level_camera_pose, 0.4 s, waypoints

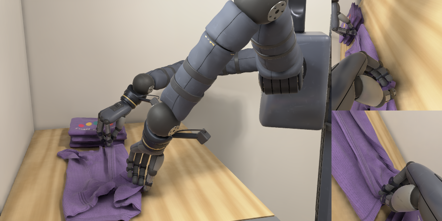R -193 387 1197, -23 97 9, -77 -12 -63, 0, tips 13 42 124, 22 50 126, 3 50 125, -13 47 121, -27 49 109. L -56 400 888, -24 97 -3, 15 0 -99, 13, tips 15 -32 125, 21 -61 125, 4 -59 125, -13 -59 122, -28 -63 110. Base. Camera 1226, 0 23 97, 100 2 0
R452597549477597509423488437000t500500500i500500500m500500500r500500500l500500500 L486600472476597497515500401013t500500500i500500500m500500500r500500500l500500500 B500500500

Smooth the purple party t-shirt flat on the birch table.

R452597549477597508423487438000t506532483i497481491m502492496r500501500 L486600472476597497515500401000t500492500i500508500m500508500r500509500l501510500
